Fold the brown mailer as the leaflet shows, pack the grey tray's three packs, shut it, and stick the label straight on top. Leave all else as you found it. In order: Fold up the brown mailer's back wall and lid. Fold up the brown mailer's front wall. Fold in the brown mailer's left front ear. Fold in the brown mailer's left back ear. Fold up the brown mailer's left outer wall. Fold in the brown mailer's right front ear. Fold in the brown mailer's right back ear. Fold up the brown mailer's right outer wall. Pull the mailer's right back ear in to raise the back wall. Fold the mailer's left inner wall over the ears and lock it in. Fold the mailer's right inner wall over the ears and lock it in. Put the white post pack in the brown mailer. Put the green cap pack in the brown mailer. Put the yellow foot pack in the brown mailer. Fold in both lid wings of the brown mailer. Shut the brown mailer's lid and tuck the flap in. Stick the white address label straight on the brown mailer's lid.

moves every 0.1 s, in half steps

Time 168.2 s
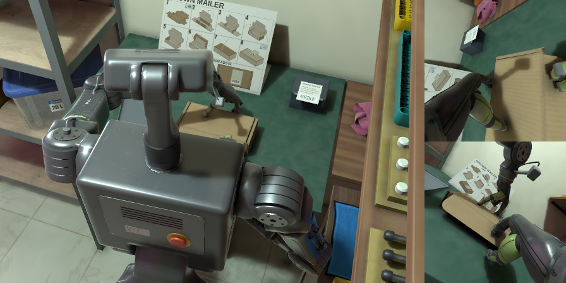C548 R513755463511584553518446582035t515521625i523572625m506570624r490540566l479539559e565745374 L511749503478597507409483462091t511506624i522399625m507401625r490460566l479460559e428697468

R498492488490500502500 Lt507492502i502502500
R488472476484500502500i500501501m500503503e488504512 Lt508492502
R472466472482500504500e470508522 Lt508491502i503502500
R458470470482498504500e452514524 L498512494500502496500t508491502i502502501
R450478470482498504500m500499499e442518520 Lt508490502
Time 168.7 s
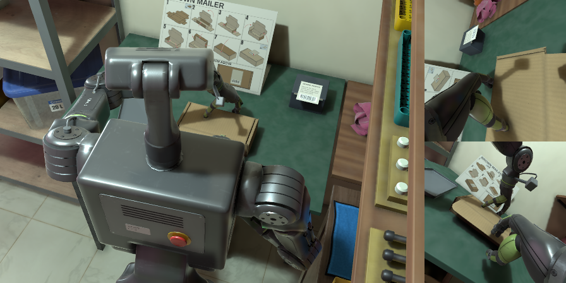C548 R506749456509591541519458589037t515521625i524573626m506574627r490540566l479539559e559747377 L511750503479597507409483463092t513508624i524401625m507401625r490460566l479460559e428697468

R452482474482500504500m500499498e438514525 L498508496498502500500t508489503i501501501
R474468490482502504500 L500502500496504512500t508489503
R496454504480500504500 L504492504492508522500
R504448508478500504500 L508484506490510524500
R504454506480500504500 L506480504492508522500t501496500
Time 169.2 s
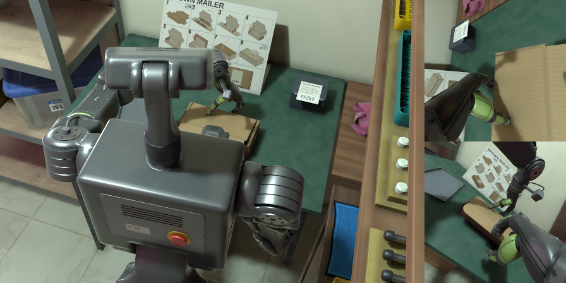C548 R501739455505597523521476595037t515521625i524573626m506573625r490540566l479539559e544749388 L512748504463593501411465470083t521499626i525402626m507401625r490460566l479460559e437693468

R500472502 L502486500496506512500t499499500i499500500
L500494498500502504500t498501499
R498498496500500498500 Lt497503499i499499499
Lt496504499
Lt496505499
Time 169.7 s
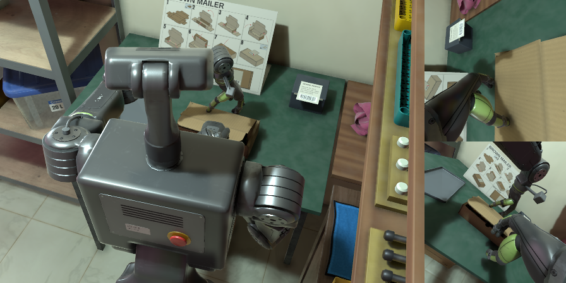C548 R501737455505598520521479596037t515521625i524573626m506573625r490540566l479539559e540748392 L512747503459591501412461472086t517501625i524401625m507401625r490460566l479460559e441691468

Lt497504499
Lt498504499
L498496496
R500498498 L498496494
hold
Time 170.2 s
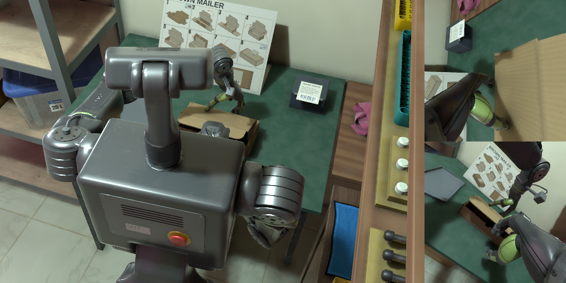C548 R502737455505598520521479596037t515521625i524573626m506573625r490540566l479539559e540748392 L511746503459591501412461472090t515506624i524401625m507401625r490460566l479460559e441691468

hold
R504492506496500502500 L498500498502500498500
R510486514494500502500
R510498518
R508516518502500500500 L500498500
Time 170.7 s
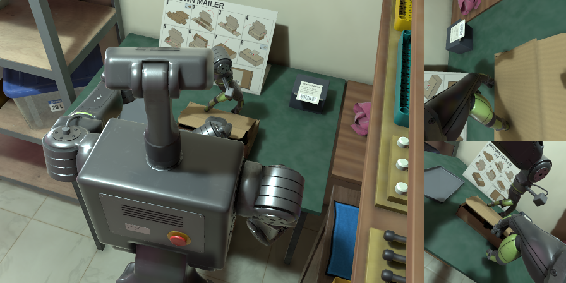C548 R503737458504598518521482596036t515521625i524573626m506571625r490540566l479539559e540747395 L511747503460592502412462472091t514506624i523400625m507401625r490460566l479460559e440691468

R504526510508500498500
R502530504512500498500 Lt501499501i501501501
R504532508516500496500m500505502 L500498496498502502500
R506530512520500496500m500506502 L500498496i502504501
R508526518520500496500m500508503e540500474 Li503506502
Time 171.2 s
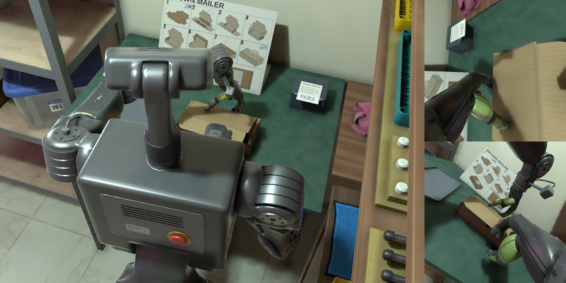C548 R504744461507595531520468593033t515521625i524572626m506566623r490540566l479539559e547749386 L511746504460591502412462471092t515505625i521396624m507401625r490460566l479460559e441691468

R510522524520500496500m500510503 Li503508502
R512518528520500496500m500513503 L500500492498504502500i504510503
R512516528520502496500i500503500m500515504 L500500492i504512503
R512512530522502496500m500516504 L498500492498504504500t501498500i504509502m500502500
R512508530522500496500i501504500m500516504 L498500492t501492502i503508502m500504500r500499498l500500498
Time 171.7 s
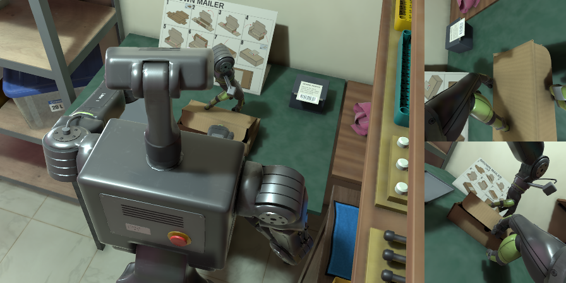C548 R507749469511587548518451585035t515521625i523572625m506569625r490540566l479539559e554748381 L512746504458591502413460472094t514508624i522398624m507402625r490460566l479460559e442690468

R508504518514500498500 L498500492498504500500t501490502m500505500r500500497
R504498508i501500500m500514502 Lt502492502i502506502m500502500l500500497
Ri500499500m500512501 Lt502495501i502505501r500500497
Lt502497501m500498501r500500497l500500498
Rm500510500 Lt502498500i502504501m500498500r500499498
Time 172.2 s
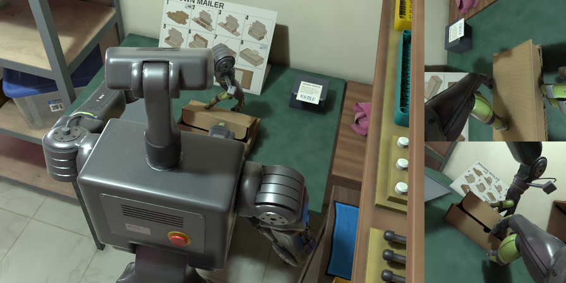C548 R508750470511585551518447583038t515521625i524573625m506575626r490540566l479539559e556748380 L512746504457590502413459472091t513507624i521397624m507404626r490460561l478460555e442690468

Rm500508500 Lt502498501
Rt500495500i500506500m500514499 Ll500500501
R500498500t500487500i500513500m499523499 L498502494m500499500r500500501
R500498496t500488500m499524499 L500502496
R500498494500502500500m499521498 L500502496t503495501i503505502m500501500
R498500496m500516498 L500502498498504498500t503492502i503506502m500502500r500499498l501499499
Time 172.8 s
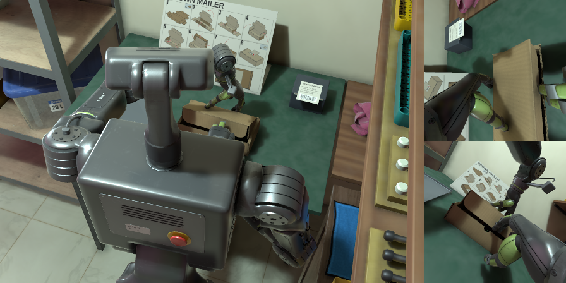C548 R508750469511585551518447583063t515509625i524585625m506589625r490540566l479539559e556748380 L512746505457590502413459472093t512507624i521397625m507403625r490459562l478460556e443690468

R500500500502502500500m500512499 Lm500503500l501499498
R502498504m500508500 Lm500501500r500500497
R502496506m500506501 L498502494500502498500t502495501i502505501r499499498l500500498
R502496506502500500500m500505501 Li502504501m500499500
R502498506m500504501 Lt503497501r500499500
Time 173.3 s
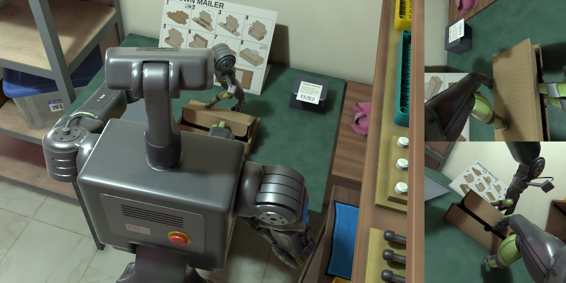C548 R508750470512584552519446582065t515508625i524585625m506591625r490540566l479539559e555748379 L512746505457590502413459473090t512506624i521398625m506405625r490458559l479459553e443690468

R502500506m501503501 Lt503498501m500498500r500500501l500500501
Rm501502501 Li503503501r500501502l500501502
R502498504500500500500m501502501 Lr500501503
Rm500502501 Lt502495501i503505501m500501500r500501502
Rm500502500 Lt502492501i502506501m500503500r500499499l501499499
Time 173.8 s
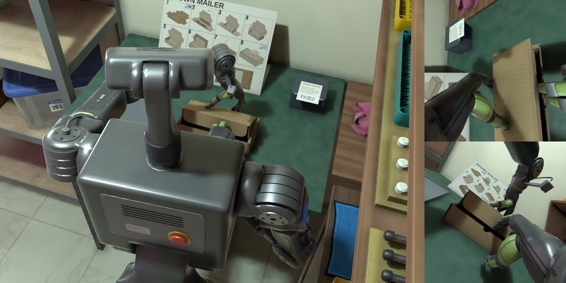C548 R508750470512584554519445581064t515508625i524585625m506588626r490540566l479539559e556748379 L512746505457590502413460473090t513506625i521398625m507403625r490459561l478460555e443690468

R500500502m500502500 Lt502492502i502506502r500500497l501499498
R500502502496500500500m500502500 L498504492500498494500t502494501m500501500
R500502500496498500500 L496508490502492488500t503497501i503504501m500499500r500499498e470508504
R502502500494498500500m500503500 L494510490504490486500t503499500m500498500
R502500500494498500500m500506500 L492512492504490484500r500500501l500500501
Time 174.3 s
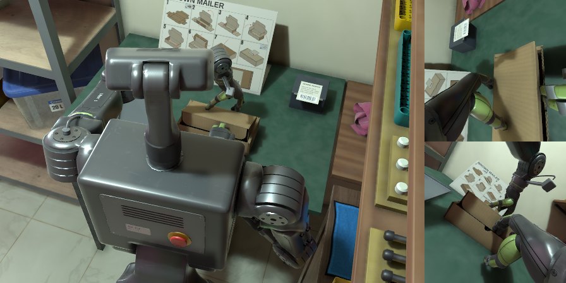C548 R508751470511585551518448583061t515508625i524585625m506582626r490540566l479539559e556748379 L512746505463593502412466468088t511505624i521400625m506405625r490458558l479459553e439691468

R500496498 L494516492504494484500t504499501i502501501m500498500r500501502l500500502
R498496496m500509500 L494518490504498484500t505499501i502500500r500501503
R498496496m500511500 L494520488504498484500r500501503l500501502
R498496496m500511500 L494520488504498484500t505495501i502503500m500501500
Rm500512500 Lt505490502i502505501m500503500r500500499l501500500
